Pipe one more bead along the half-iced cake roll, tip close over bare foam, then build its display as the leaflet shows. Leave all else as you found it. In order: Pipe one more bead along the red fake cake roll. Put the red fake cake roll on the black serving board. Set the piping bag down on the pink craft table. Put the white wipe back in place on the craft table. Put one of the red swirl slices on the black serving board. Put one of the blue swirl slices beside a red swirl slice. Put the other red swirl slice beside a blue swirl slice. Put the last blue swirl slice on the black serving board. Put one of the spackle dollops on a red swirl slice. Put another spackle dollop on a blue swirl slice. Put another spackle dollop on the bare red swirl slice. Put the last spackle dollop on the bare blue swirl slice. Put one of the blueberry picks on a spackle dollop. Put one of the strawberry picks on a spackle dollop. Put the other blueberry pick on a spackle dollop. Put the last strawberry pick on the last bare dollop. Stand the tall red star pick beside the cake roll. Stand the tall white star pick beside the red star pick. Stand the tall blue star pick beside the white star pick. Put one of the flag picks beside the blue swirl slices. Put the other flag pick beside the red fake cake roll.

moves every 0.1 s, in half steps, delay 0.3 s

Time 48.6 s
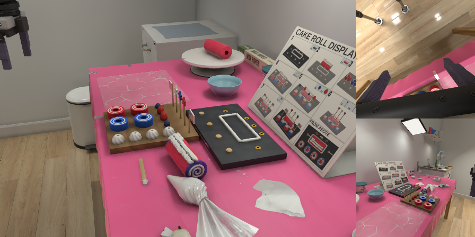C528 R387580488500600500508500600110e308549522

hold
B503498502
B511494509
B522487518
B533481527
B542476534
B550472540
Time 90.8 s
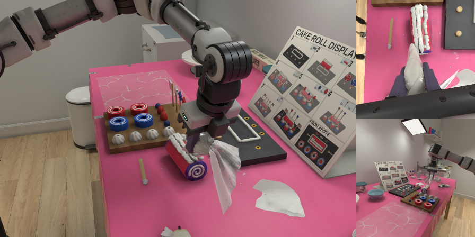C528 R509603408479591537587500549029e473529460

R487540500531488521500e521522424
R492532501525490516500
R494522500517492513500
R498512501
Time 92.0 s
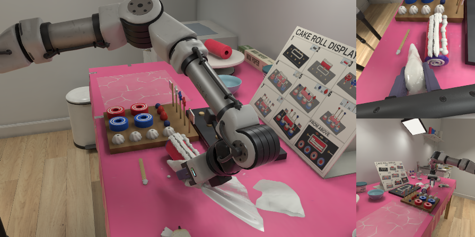C528 R504619407452564560578500562029e483542438

R500526500500500500540
R500514500500500500540
R500506500500500500540
R500504500500500500540
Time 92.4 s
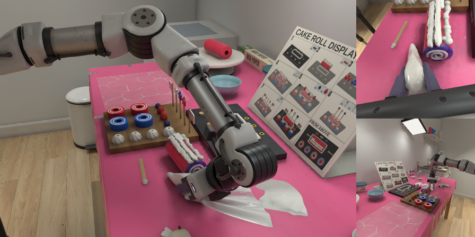C528 R504628407452564560578500562029e484547437

hold
hold
R500494500
R500478500
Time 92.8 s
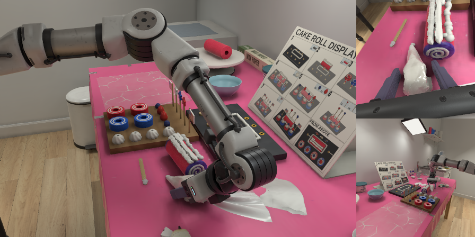C528 R504629407452564560578500562064e484549436

R502460499499502498500
R503442501494502496500
R501434504488504491500e486440533
R502440510480508486500e478430551
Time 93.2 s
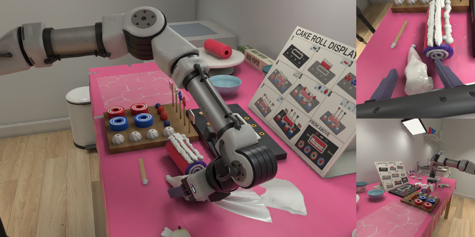C528 R504626407452564560579500562076e484548437

R504438518471510479500
R498498501500500500500
hold
hold
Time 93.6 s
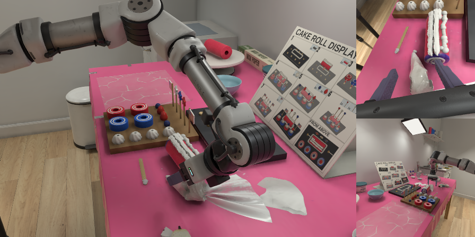C528 R504618407456568558580500560076e482541440

hold
hold
R500490500494502496500
R503478501488504490500
R505462509478508480500
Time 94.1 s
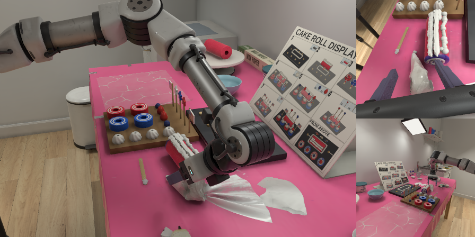C528 R503619408455568558580501560076e482541441

R507444519464514472500
R504428539457516469500
R497470544465512481504e448450598
R501492549466512483500e443474606
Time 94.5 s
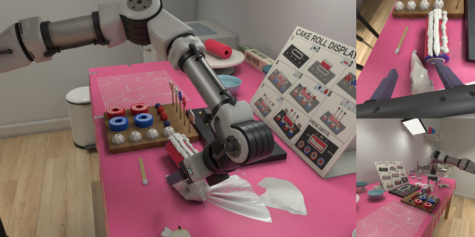C528 R504619407458570557580500559076e482540441

R500500553466512483500e440510617
R499502556466512483500
R501506555464510483500
R500508553464510483500
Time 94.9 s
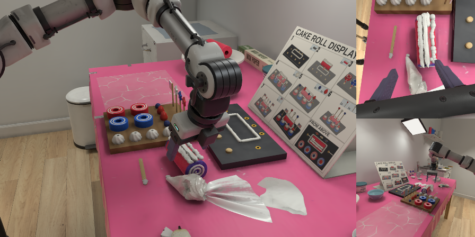C528 R504609415477589540586499551076e470526465

R499508551467512484500
R500506540472510487500
R499504528480506492500
R499502515490502495500
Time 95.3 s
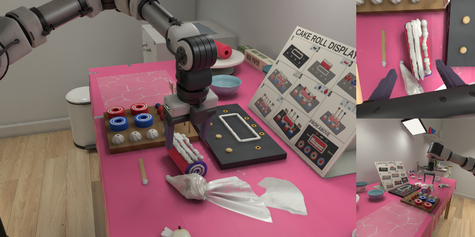C528 R504610427493599515590500544080e455530488

hold
hold
hold
hold
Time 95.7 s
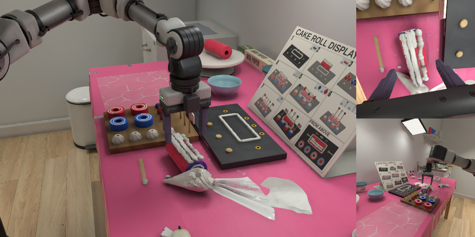C528 R504611433500600501592500539080e444535499

hold
hold
hold
R500516500498502501500e502502499
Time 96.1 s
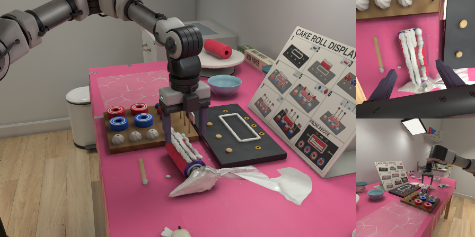C528 R504611433501600500592499539080e444535499

R501534502
R499552503
R499560503
R500556500
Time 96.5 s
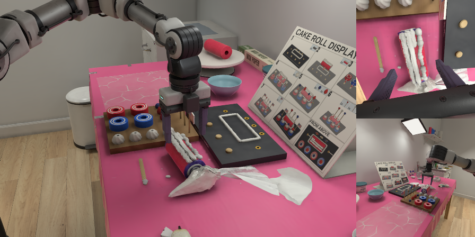C528 R504611433500600500592499539080e444535499

R500548500
R500536500e508516497
R500526500e507506495
Re503498497
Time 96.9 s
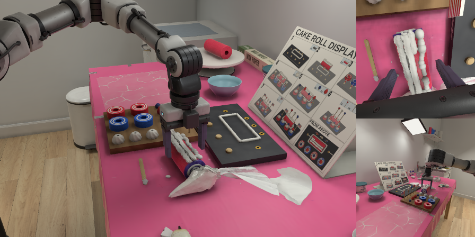C528 R504623433500600499592500538080e445541499

R500504500
hold
R500500500501500502497
hold
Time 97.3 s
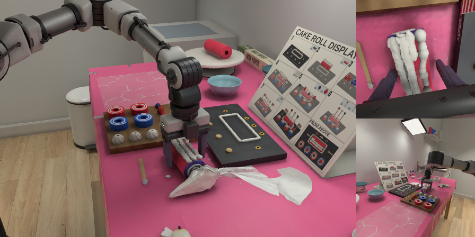C528 R504628434500600500592500538080e446543499

hold
R500500500500500500497
hold
R500500500500500500497
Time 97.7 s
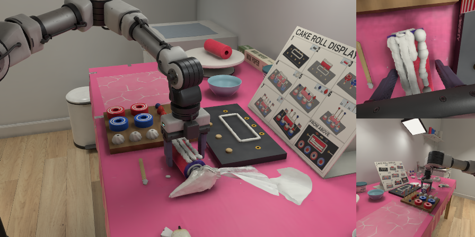C528 R504629433499600500592501538077e447543498

hold
R500500500500500500497
hold
R500500500500500500497
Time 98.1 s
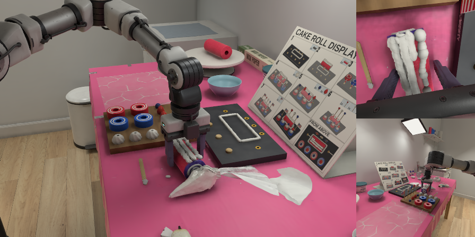C528 R504629433499600500592501538071e447543498

hold
R500500500500500500497
hold
R500500500500500500497
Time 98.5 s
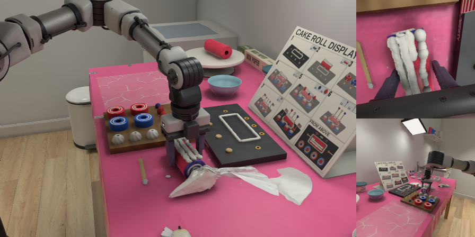C528 R504629433499600500592501538065e447543498

hold
R500500500500500500497
hold
R500500500500500500497
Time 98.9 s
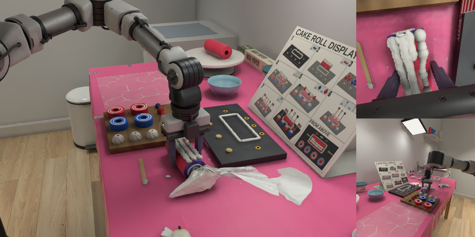C528 R504629433499600500592501538059e447543498

hold
R500500500500500500497
hold
R500500500500500500497
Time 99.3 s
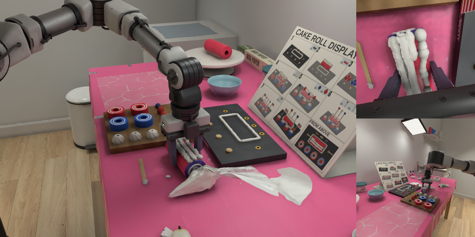C528 R504629433499600500592501538055e447543498

hold
R500500500500500500497
hold
R500500500500500500497
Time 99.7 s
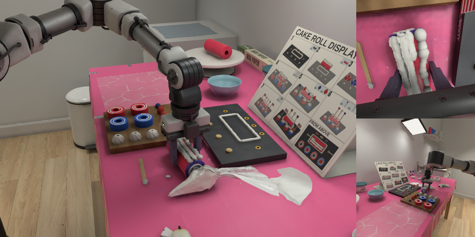C528 R504629433499600500592501538052e447543498

hold
R500500500500500500497
hold
R500500500500500500497
hold
R500500500500500500497
hold
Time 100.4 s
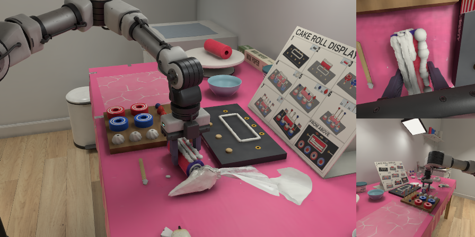C528 R504629433499600500592501538047e447543498

R500500500500500500497
hold
R500500500500500500497
hold
R500500500500500500497
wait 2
R500500500500500500497
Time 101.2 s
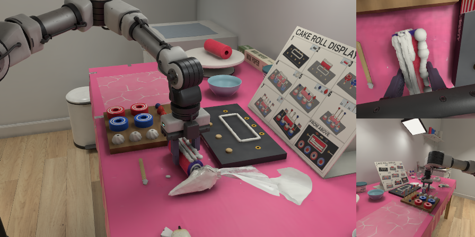C528 R504629434499600500592501538041e447543498

hold
R500496500
R500476500500502500497
R501450502
R504418505500504500500
R510396509500504500500e481450500
R523388522500506500497e482448498
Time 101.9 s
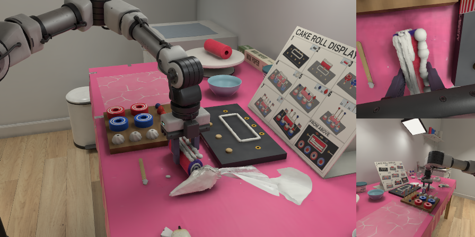C528 R504628433499600500592501538038e446543499

R536398534500506500500e486456497
R555430552500506500500e495480498
R569466567500506500496e507500495
R578504574500506500509e519520493
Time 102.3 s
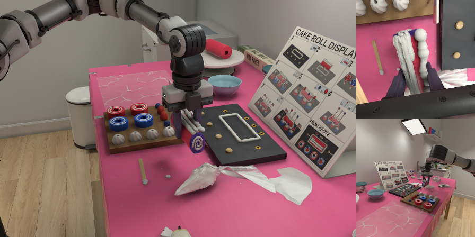C528 R506608436500600500594500535037e443534499

R581530577502504499500e523534494
R575542573502504499500e528536490
R549530548
hold
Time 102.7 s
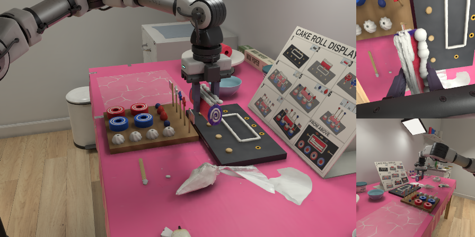C528 R517598446499600499595501531035e444533498

hold
hold
hold
R548530544500504500500
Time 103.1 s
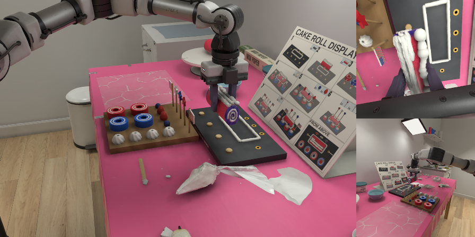C528 R529604458499600500596501529037e448538496

R588556585500508500500e544550474
R583564583500506500500
R549544548
R522520520501502497500
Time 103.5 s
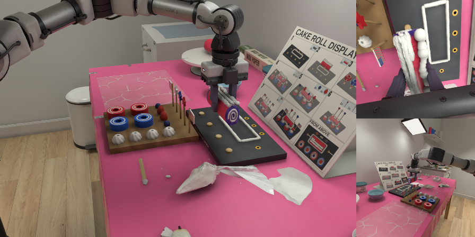C528 R532606460500600500596500528037e449539496

hold
hold
hold
hold
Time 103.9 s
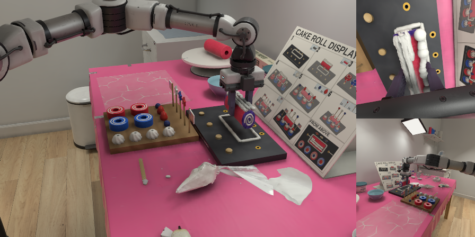C528 R544615472500600500597500525037e456547491

R499514498
R499528496
R499534496
R501528496
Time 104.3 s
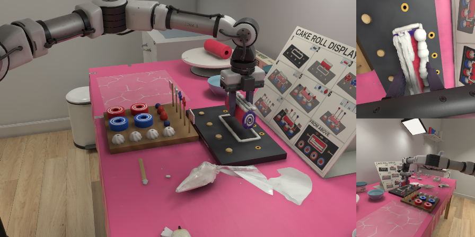C528 R544616472500600500597500525037e456547491

R501522497
R500518500500500500535
hold
hold
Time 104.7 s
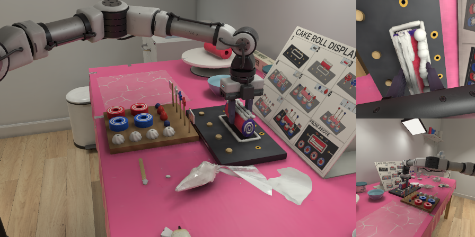C528 R544622471500600500597500525037e456551492

R500500500
hold
hold
hold
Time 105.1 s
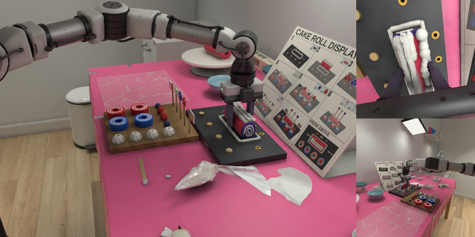C528 R544623472500600500597500525055e457552492

hold
R500480500e499480498
R499456498500498500500
R498430494500484500500
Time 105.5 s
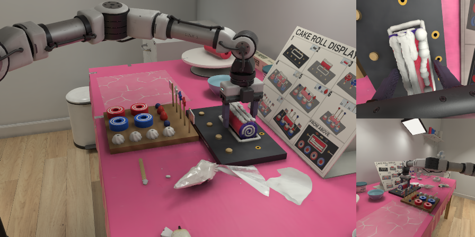C528 R544623472500600500597500525072e457552491

R493420488500468500500
R482432468500448500500e492454501
R472454446500434500512e488456502
R464478430498424501500e487468505
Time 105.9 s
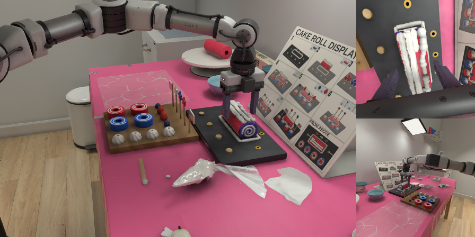C528 R544614471500600500595500532072e456547491

R459492423498422501500e490472502
R457502422498420501500e495474498
R459506421498420501500e498478494
R459510421498420501500e503480490
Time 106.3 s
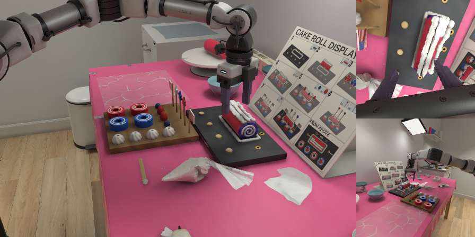C528 R539605462500600500575499566074e454539492

R459512421498422501500e504478488
R459510421500422500500e507476485
R457510422500420500500e510478481
R459512421498420501500
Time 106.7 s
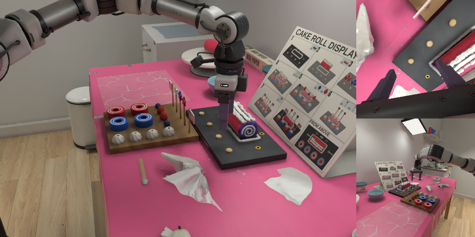C528 R531606446500600500529500596084e453534491

R459514423498420501500e516506486
R460516425498422501500
R461518429498426501500
R469518445498440501500
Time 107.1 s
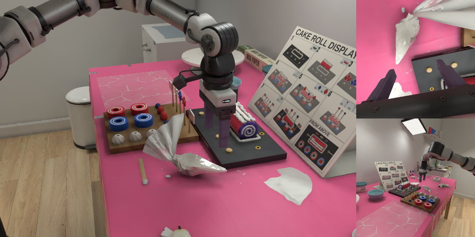C528 R521609428500600500467500594084e455529487

R480516463500456500500
R491510482500476500500
hold
R499502498
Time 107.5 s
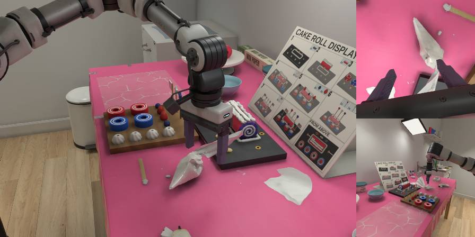C528 R514613415500600500428500570084e459530484

hold
hold
hold
hold
